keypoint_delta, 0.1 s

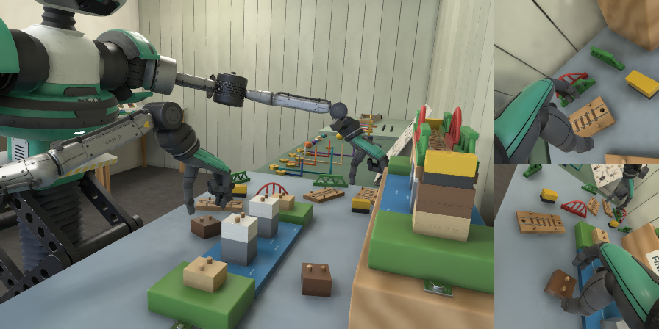R -80 264 730, 1 100 0, 76 -1 65, 59, tips 15 9 125, 24 83 126, 6 84 125, -10 40 66, -21 39 59. L 354 283 990, 0 100 1, -89 0 46, 73, tips 15 -3 125, 24 -90 126, 7 -91 125, -10 -40 66, -22 -39 59. Base. Camera 331, 1 23 97, 100 -2 0

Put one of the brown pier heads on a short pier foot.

R500500500496500497503500503t500500500i500500500m500500500r500500499l500500500 L499500501506500497498499501t500500500i500500500m500500500r500500500l500499500 B500500500
